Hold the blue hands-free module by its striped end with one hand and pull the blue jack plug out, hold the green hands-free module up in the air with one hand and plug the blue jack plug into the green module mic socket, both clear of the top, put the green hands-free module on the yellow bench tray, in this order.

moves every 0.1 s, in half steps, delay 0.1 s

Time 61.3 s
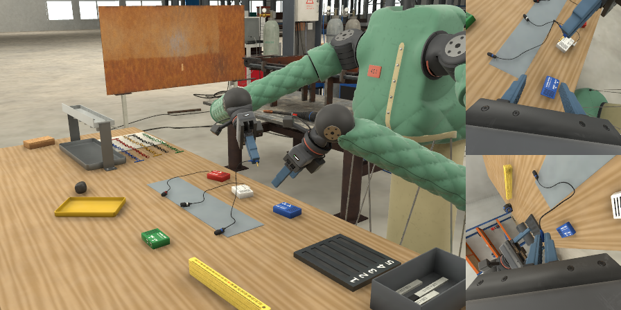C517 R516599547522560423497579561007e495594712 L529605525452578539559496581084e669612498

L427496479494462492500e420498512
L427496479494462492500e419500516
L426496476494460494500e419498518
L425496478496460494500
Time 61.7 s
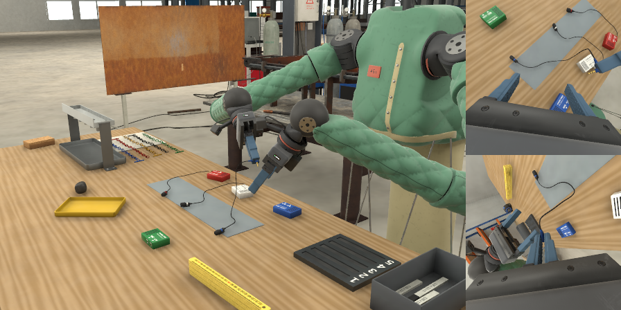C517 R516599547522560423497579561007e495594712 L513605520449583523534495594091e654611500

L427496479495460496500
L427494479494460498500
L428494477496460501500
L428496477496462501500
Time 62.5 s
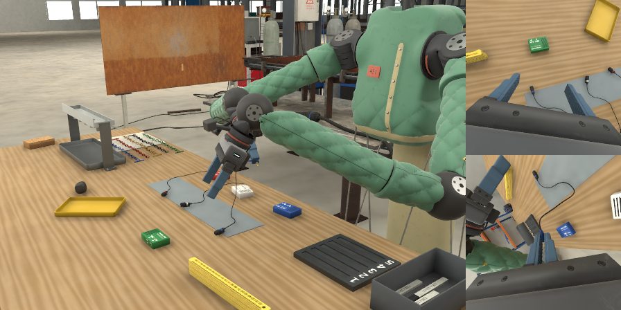C517 R516599547522560423497579561007e495594712 L481604509448584488477500597091e624607510

L430500475496462507500
L431524480495462509500e438482530
L435546481495464509500e450466511
L453564483496474507500e470462497
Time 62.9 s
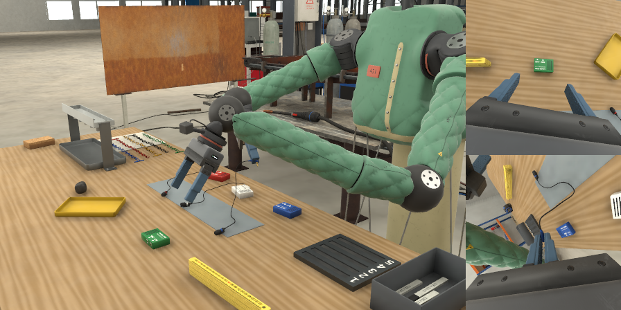C517 R516599548522560423497579561007e495594712 L466608504449581471451501587091e612602514

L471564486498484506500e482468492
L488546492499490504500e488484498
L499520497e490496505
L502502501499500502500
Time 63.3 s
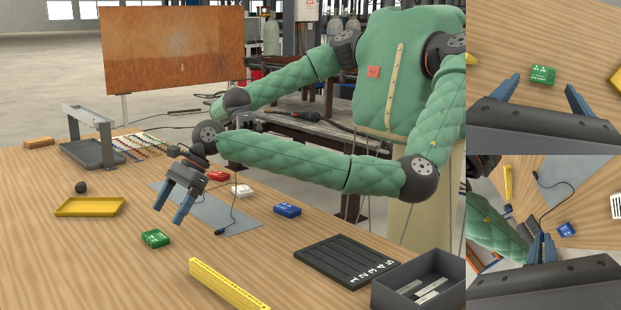C517 R516599548522560423497579561007e495594712 L460619501451579464441500581091e611598512

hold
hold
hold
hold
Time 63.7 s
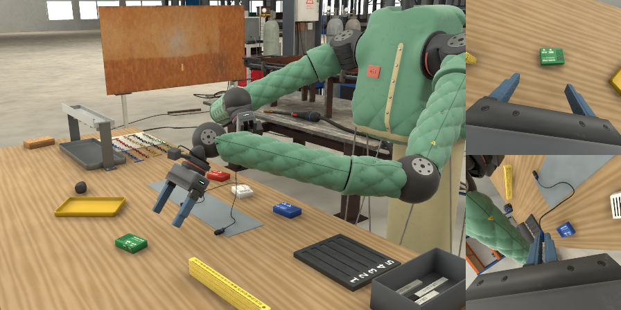C517 R516598548522560423497579561007e495594712 L460619501450579464441500581091e612598512

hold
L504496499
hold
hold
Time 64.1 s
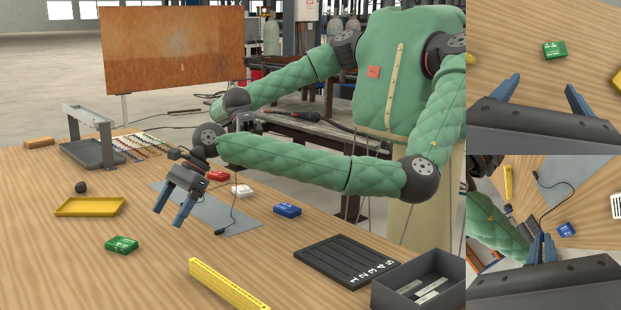C517 R516599547522560423497579561007e495594712 L460619501450579464441500581091e612598512

hold
L494498500500496500500e477490512
L482500496500490500500e462476513
L461500492501478498500e436452522
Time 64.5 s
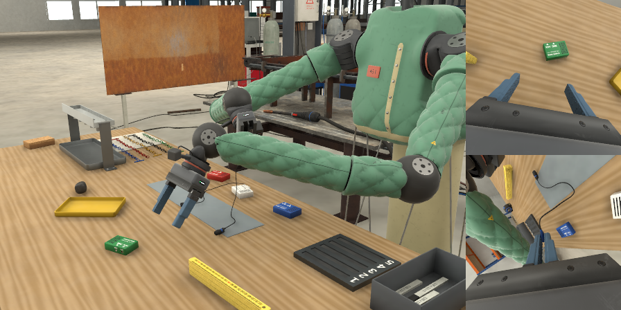C517 R516598547522560423497579561007e495594712 L459620501451579463440500580091e610596512

L444504486501468498500e411434534
L433502485500462500500e398422549
R501496503 L436502484500462500500e394422562
L444498486499466502500e400430571
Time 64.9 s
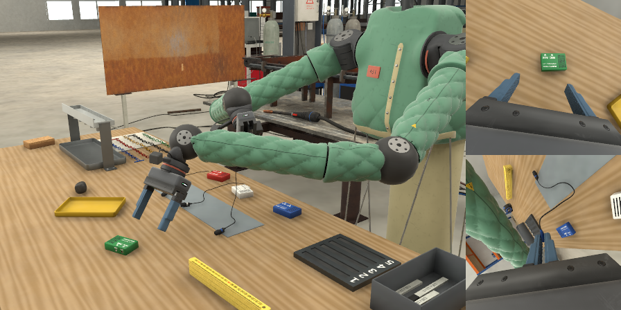C517 R516599547522560423497579561007e495594712 L446622497462579453423500563091e592581519

L456496488497472501500e413442573
L477494493497484501500e440462554
R504498499 L494494498e464480533
R505498497 Le478490522
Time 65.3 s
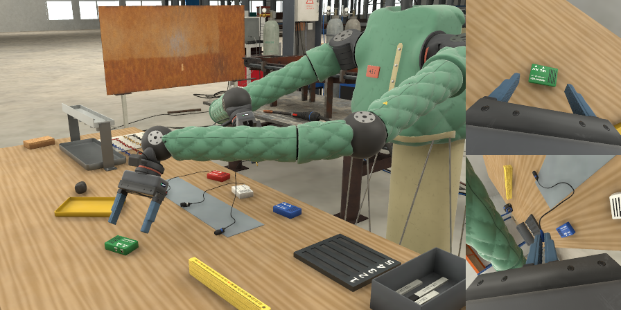C517 R516598548522560423497579561007e495594712 L438622495470579446413501550091e583572526

L504498499
hold
hold
R502498501 L500506494
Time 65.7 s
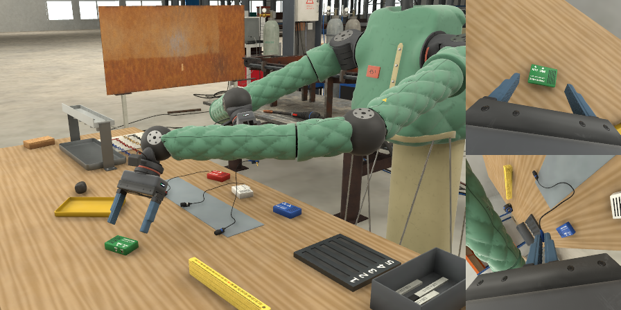C517 R516599548522560423497579561007e495594712 L438622495469579446413500550091e582571525

L496518486502498501490
L493526481
L492528480
L493524481
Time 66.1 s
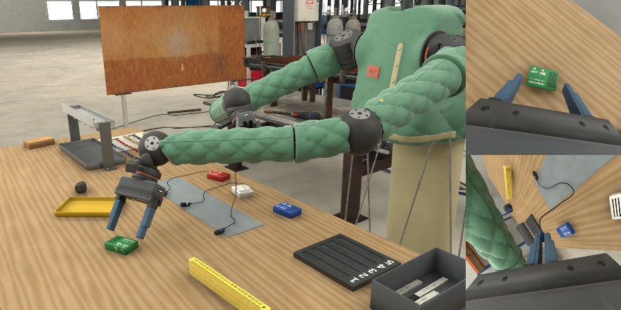C517 R516599548522560423497579561007e495594712 L436626492470579447413500549081e580572529

L497518484
L501508492
hold
hold
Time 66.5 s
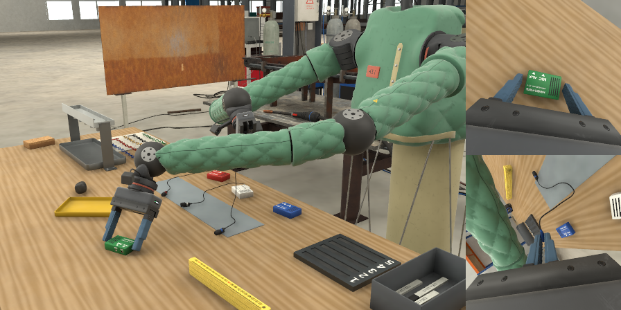C517 R516599548522560423497579561007e495594712 L435630489470579447413500549081e578573531

L504496501500500500460
L502496501500500500460
L502496501500500500460
L504496499500500500460
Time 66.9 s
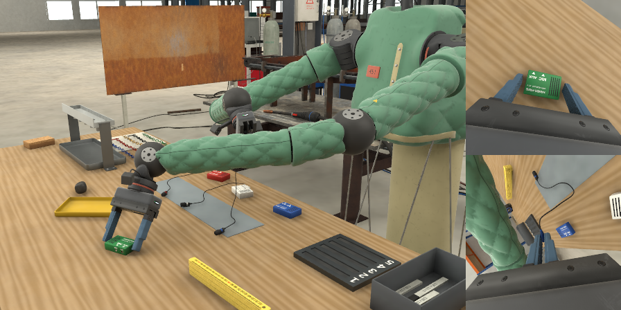C517 R516599548522560423497579561007e495594712 L434630489470579447413500549064e578573532

L504496499500500500490
L504496499500500500490
L504496499500500500490
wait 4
L506480502
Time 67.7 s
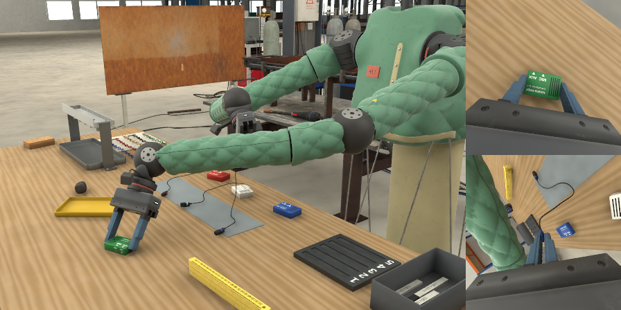C517 R516599548522560423497579561007e495594712 L434630489470579447413500549064e578573532

L506458502
R504496499 L510428503503506499500
L514416509505514497500
L522432511506524496500
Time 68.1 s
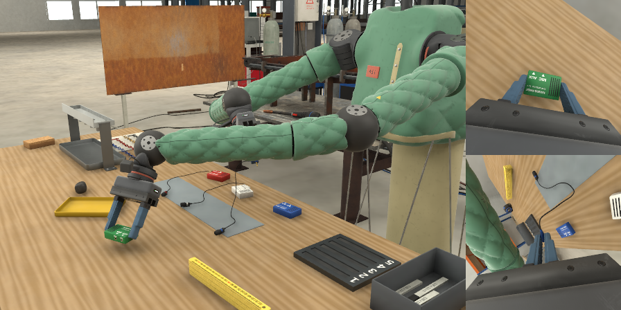C517 R516599548522560423497579561007e495594712 L436619490468580449415501553064e581568526

L524464516508532496500
L528484517508538496500
L529488520508540496500
L531488521508540496500
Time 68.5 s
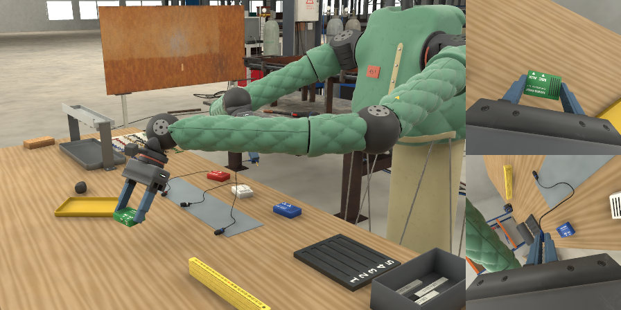C517 R516599548522560423497579561007e495594712 L441614493460583462432500573064e591569515

L529486520507538498500
L529486520506538500500
L529488520506540502500
L531488521506540502500
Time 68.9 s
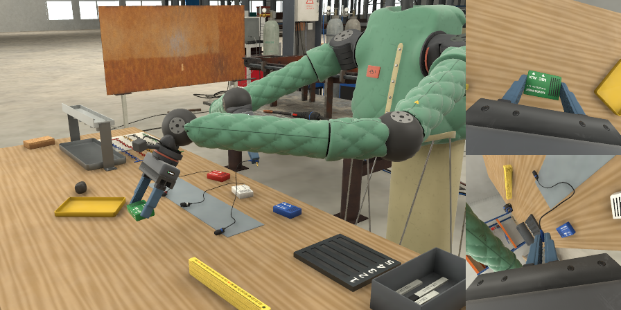C517 R516599548522560423497579561007e495594712 L447612497452585478455497589064e601571507

L531486522505540504500
L529486522503538505500
L529486520503538505500
L531486522504540508500
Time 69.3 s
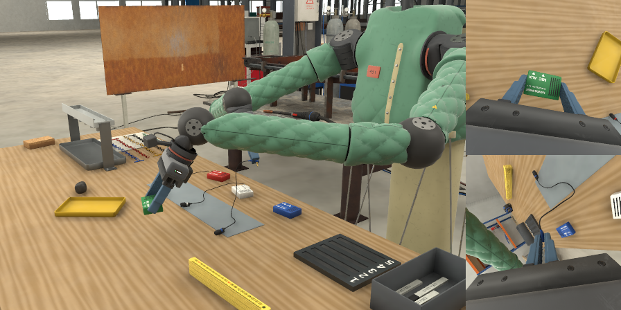C517 R516599547522560423497579561007e495594712 L453609502445584495482495598064e610573502

L531484521503540509500
R496496499499498502500 L531484522501538511500
R488492498497496503500 L529484522501536511500
R476488496494492506500 L529486520501536511500
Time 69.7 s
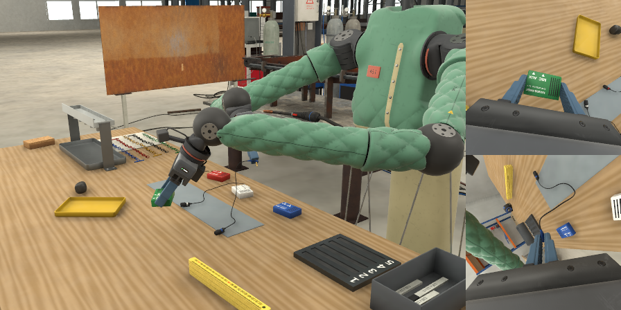C517 R515598547522560423495579561007e495594712 L459607506440579512510493599064e618576497

R460484493491486510500 L531484521502538513500
R451480490490484511500 L531484522501538515500
R449478490490484511500 L531486521501536517500
R447476489489482513500 L531484522501536517500
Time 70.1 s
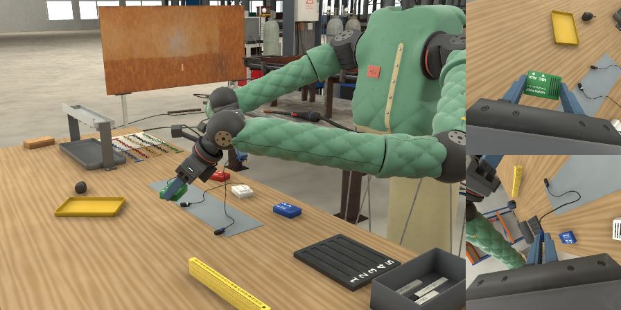C517 R505595545526556422482583554007e494592711 L465604510438573529538496593064e626580495

R446478491487482513500 L531484521501534517500
R444478490487482513500 L532482523500534521500
R444478490487484513500 L532484523500534521500
R447476489487484515500 L531482521499532523500
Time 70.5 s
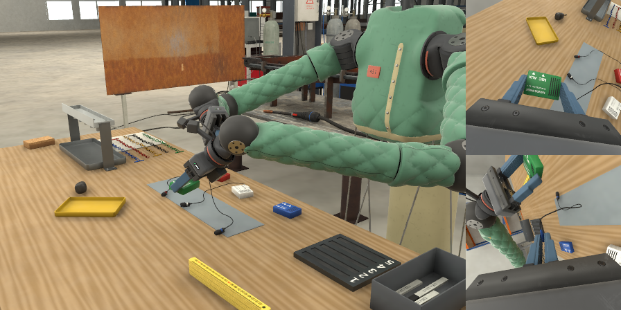C517 R493591542532552421468584543007e494591707 L472601515437564544559503580064e632585494

R447478489487484515500 L531482521501532523500
R449480490487484513500 L531482521501530523500
R449480490488486511500 L533482521500530525500
R462486488491488510500 L533482521500528527500
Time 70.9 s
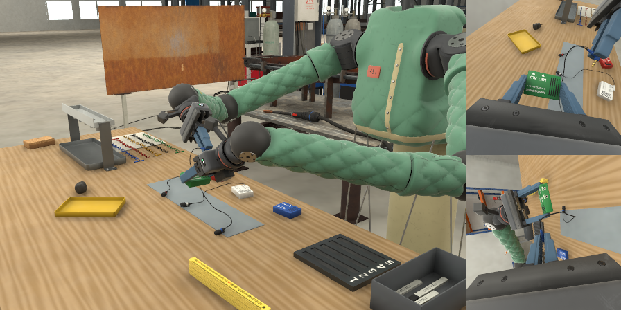C517 R482587539537548420456584531007e494591702 L478598518438553558574515565064e637592495

R476492484491492508500 L531482521500528527500
R492500479 L529484520500526525500
R505508478 L525484519501522521500
R506508483 L518490514501514515500
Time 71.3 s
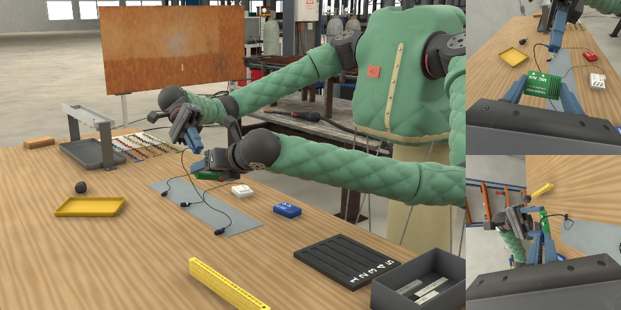C517 R479588534538546420452584526007e495592696 L484595522441542569581530551064e640598496

R506504487 L510492509501508509500
hold
R502498501
hold
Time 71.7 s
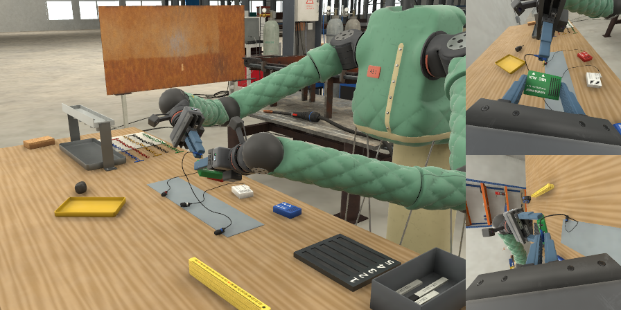C517 R480589532538546420452584526007e495592695 L485595523442539572582533548064e641599497

hold
hold
R501496503
hold
R501496503 L501496504
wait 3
R504500499502498501500
R506502496502496501500
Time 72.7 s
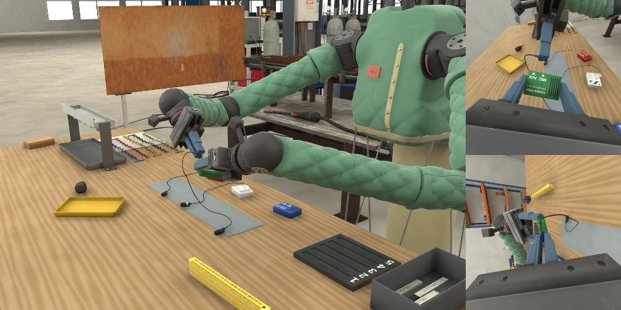C517 R480589532538547420452584526007e495592694 L485595523442539572582532548064e641599497

R507502492502496501500
R507502492504496501500
R507502492
R507502492
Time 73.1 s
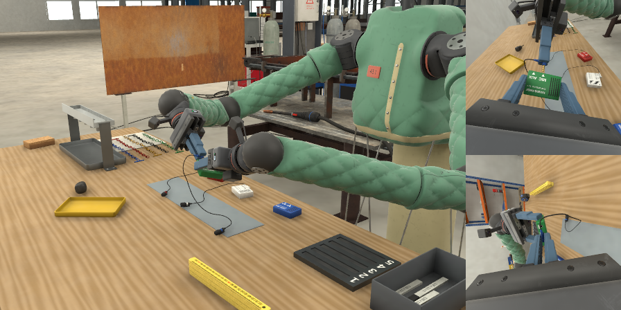C517 R481590530540549423451583526007e495591691 L485595523442539572582532548064e641599497

R507504492
R507504490
R507504490 L498494506
R508506488
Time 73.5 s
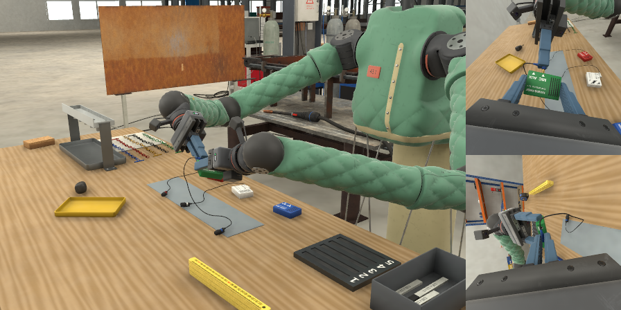C517 R482591528540549423450583527007e496591689 L486595522442540571582532548064e641599497

R508506488
R509508484 L499494510
R510508482
R512510483
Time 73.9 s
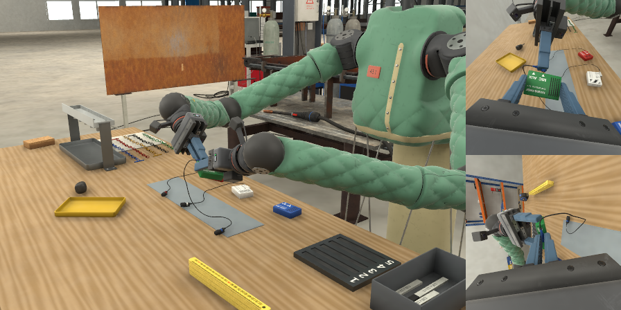C517 R482592526540549423451583526007e496592687 L486595521442540571581532549064e642599497

R511508485
hold
R506502496
R504500501
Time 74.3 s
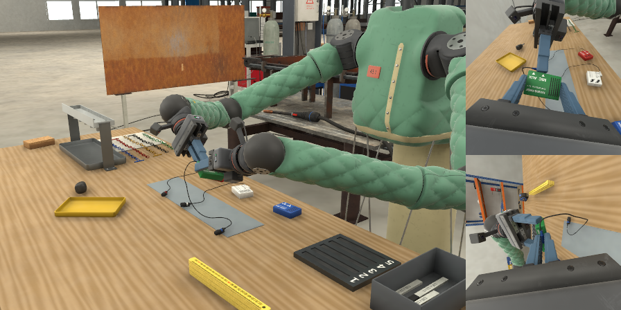C517 R483593525540549423451583526007e497592686 L486595522442540571581532549064e641599497

R501494511
R498490518
R496490518
R498492512
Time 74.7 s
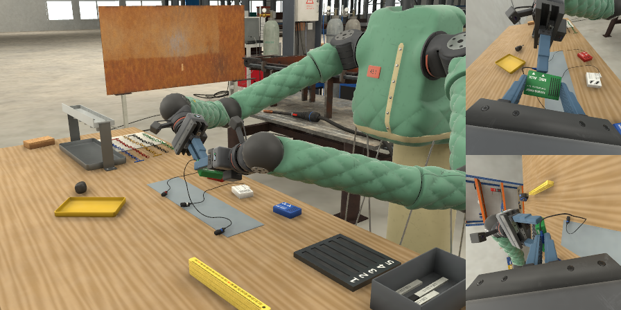C517 R483592527540549422451583527007e496592689 L485595524443539572582532548064e640599497

hold
hold
R501496503500500500521
R503498499
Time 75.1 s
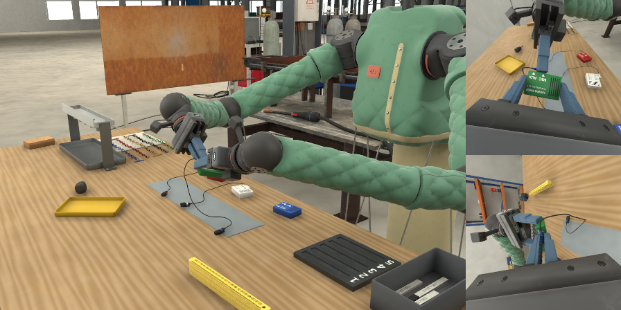C517 R483592527540549422451583527007e496592688 L485595523443539572582532548064e640599497

hold
hold
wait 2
R501496504
R497492510
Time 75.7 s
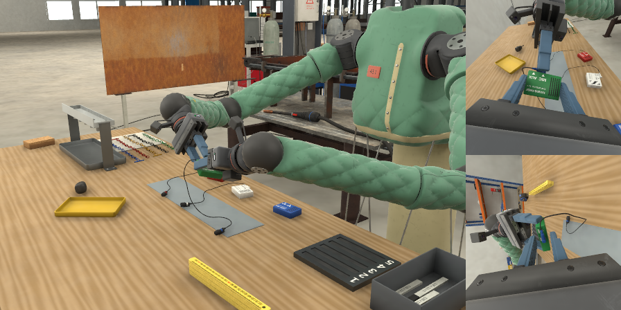C517 R483592526540549422451583527028e496592688 L485595523442539572582532548064e641599497

R489482528
R479470546
R475468559 L498496506
R477474566 L494498506499498497500
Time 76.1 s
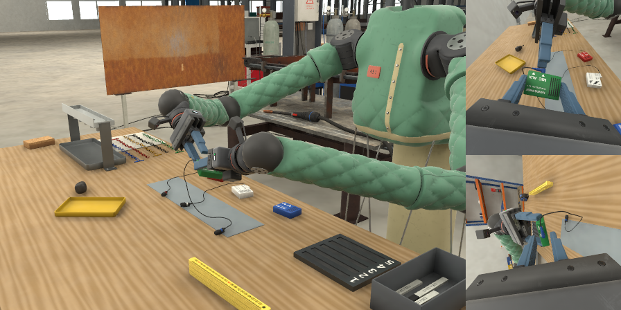C517 R479588533540549422450583527028e494590695 L485595523442539572582532548064e640599497

R477482579 L480502508499490491500
R474486595 L465506512499484485500
R473486605 L450512518499478479500
R471486610e498498577 L441512519497472476500
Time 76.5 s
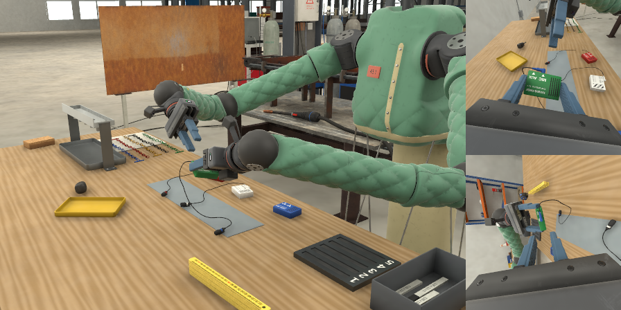C517 R474585550540549422450583527028e493590711 L480597525440544567580526554064e636596497

R473486611e501496576 L437514520497470476500
R471486608e504498573 L439512520497470476500
R474488601e506498565 L439514518497468478500
R477488591 L439514518497468478500e430478528
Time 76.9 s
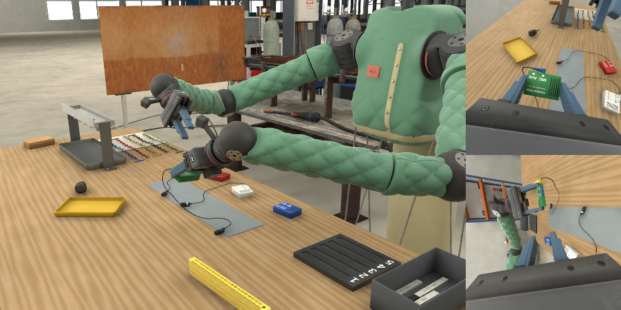C517 R467583573540549422450583527028e494589731 L466600528436556553570513570064e625589499

R485490567 L440512516498466480500
R493494540 L439514518498464480500
R497494516 L440514516500464481500
R501496503 L441512515499464483500
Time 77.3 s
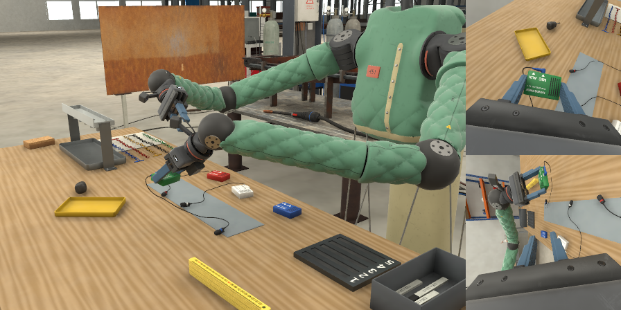C517 R464582586540549422451583527028e495588739 L452604532435567536552505585064e613584504

L440512516499464485500
R504496499 L439514518498464487500
L428524521498464487500
L414536525497464489500
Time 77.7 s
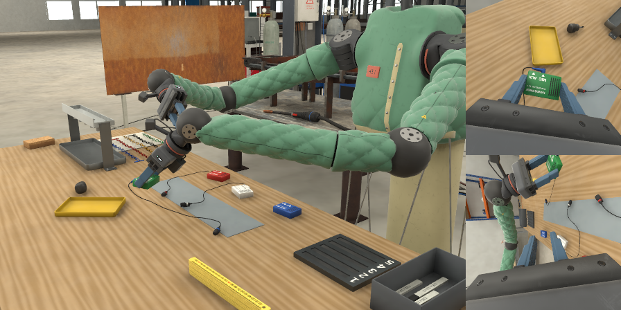C517 R464582586540549422451583527028e495588739 L438608535436574519528500596064e598578513

L407542529497468491500
R503498499 L411548528498474493500
L417546528499482497500
L433542525498490499500
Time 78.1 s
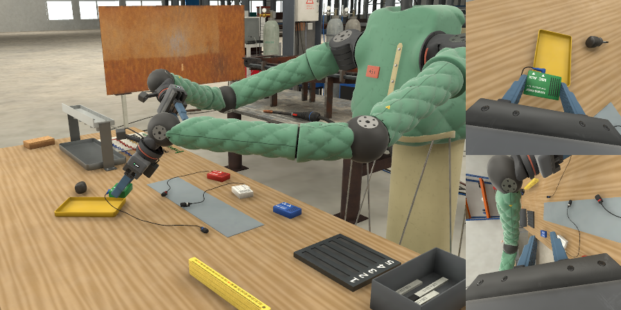C517 R464582586540549422451583527028e495588739 L418618541438579505507500600064e578575533

R504494499500500500500 L457526522
L479512520
R505496497 L492502512
L498498508
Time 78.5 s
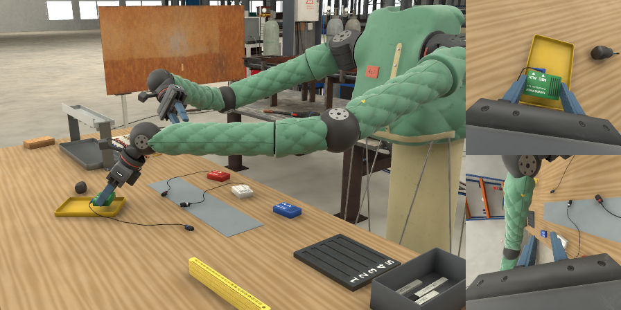C517 R464582586540549422451583526028e495588738 L409624545438579503505500600064e571574543

hold
hold
R502496501 L504494501
hold
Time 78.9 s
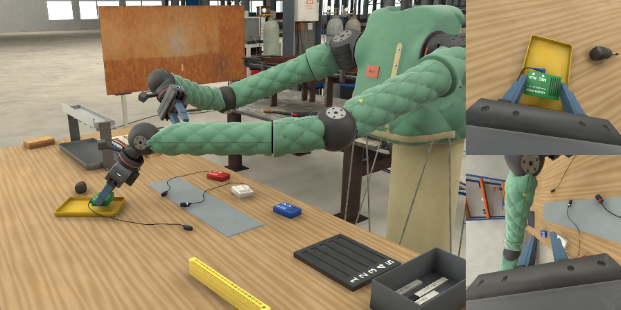C517 R464582586540549422451583527028e495588739 L408624546438579503505500600064e570574544

hold
hold
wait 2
R506496496
hold
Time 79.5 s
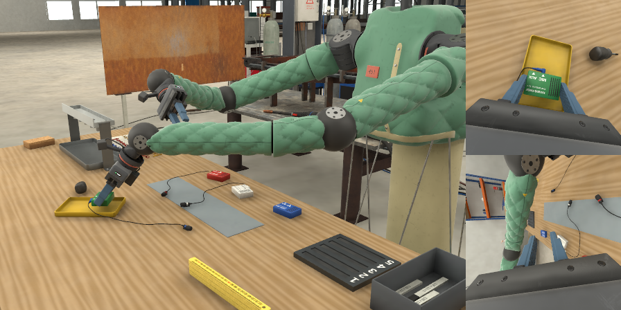C517 R464582585540549422451583526028e495588738 L408624546438579503505500600064e570574544

hold
R504496499
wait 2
L506498502
L505502504
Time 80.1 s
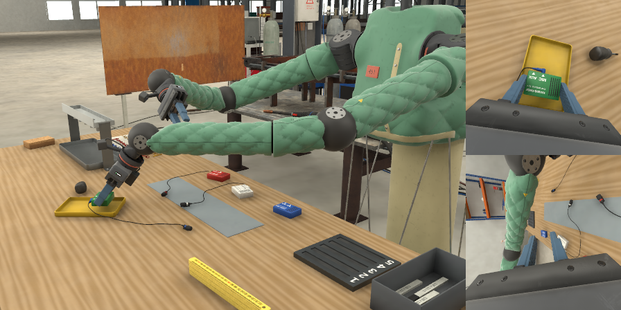C517 R464582585540549422451583526028e495588738 L408624546438579503505500600064e570574544

L507510504
L507516504
L505518504
L506514502500500500512
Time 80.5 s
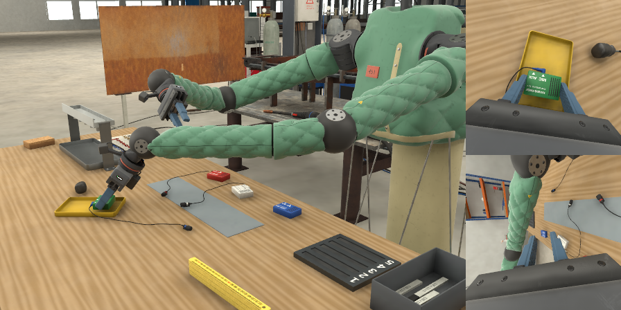C517 R464582585540549422451583526028e495588738 L408628547438579503505500600064e570576544

L506506502
hold
hold
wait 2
L506482500
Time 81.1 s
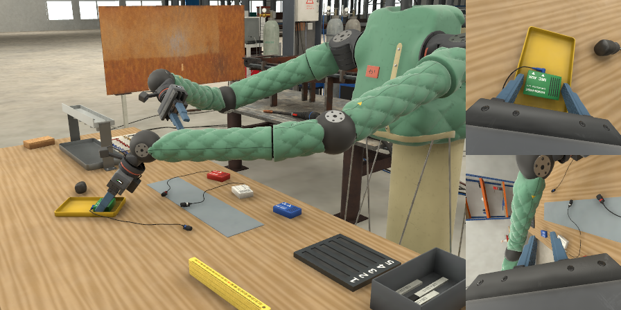C517 R464582585540549422451583526028e495588738 L409630547439579503505500600076e570576545

L511466499
R503496499 L520440498
L528418497
L537400495
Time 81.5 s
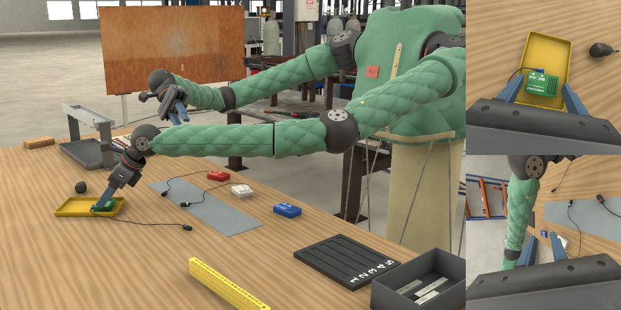C517 R464582585540549422451583526028e495588738 L411621547438579502505501600076e574573538

L543394497
L543398497
L540408498
L528436498
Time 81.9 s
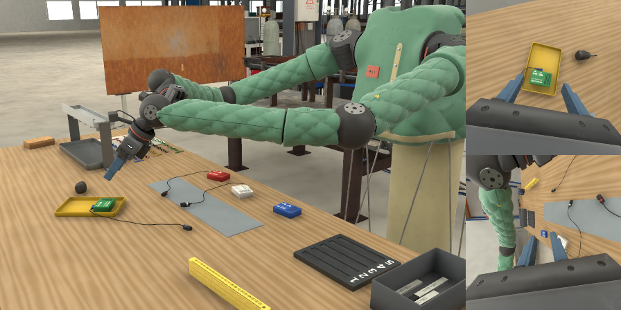C517 R464582585540549422451583526028e495588738 L419601547438579502505501600076e580566526

L515468499
L506488502
R502498501
L504494499
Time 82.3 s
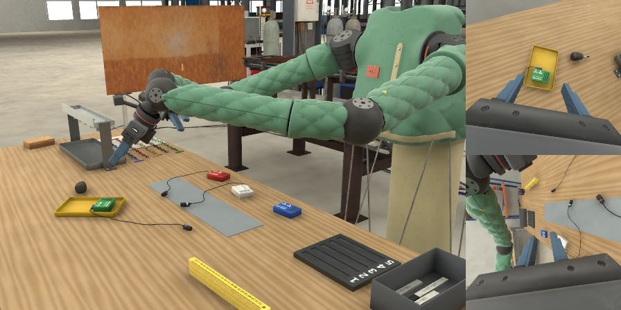C517 R464582585540549422451583526028e495588738 L421595547439579502505501600076e581565525

hold
hold
R504496499
L504496499
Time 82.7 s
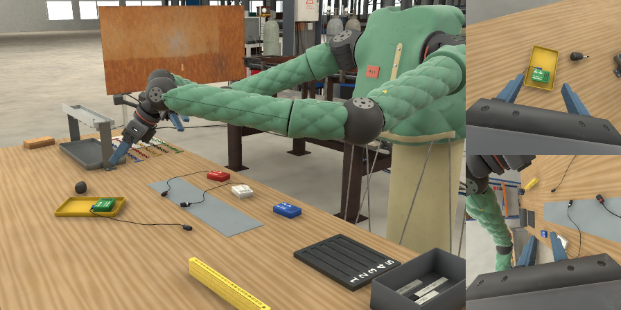C517 R464582585540549422451583526028e495588738 L422594546439579502505501600076e581565525

hold
R503496499
L504496499
hold
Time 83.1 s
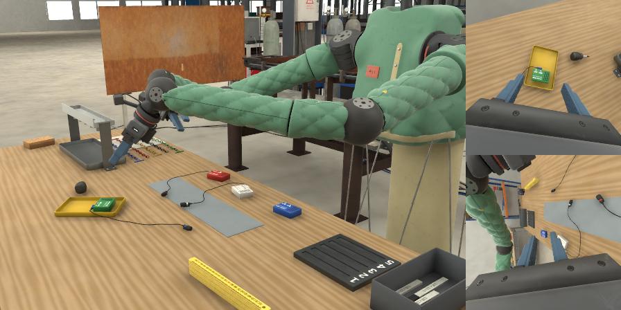C517 R464582585540549422451583526028e495588738 L422594546439579503505501600076e581565525

hold
hold
hold
hold
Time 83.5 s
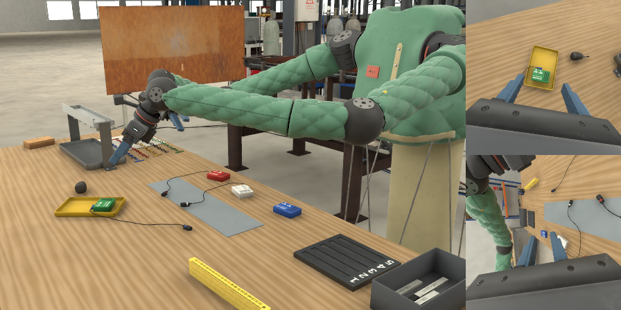C517 R464582585540549422451583526028e495588738 L422594546439579503505501600076e581565525

done
